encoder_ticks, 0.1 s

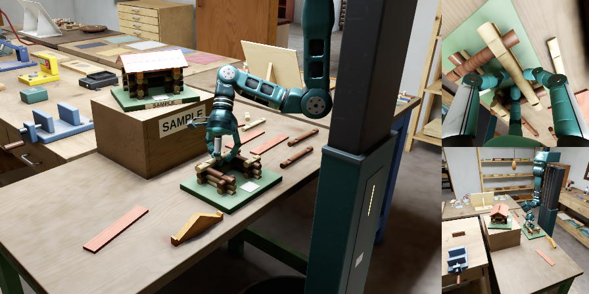R joints -30 -13 122 41 -103 103, 231 171 76, 0 0 -100, 48 -87 0, 25, tips 0 -20 151, 20 12 152, -17 10 151. Torso joints 824. Base. Camera -501 984 648, 60 -67 -44, -74 -67 1
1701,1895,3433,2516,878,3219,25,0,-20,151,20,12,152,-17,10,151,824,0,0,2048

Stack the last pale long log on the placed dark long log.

1701,1895,3433,2516,878,3219,10,0,-18,150,14,8,150,-14,8,150,824,0,0,2048
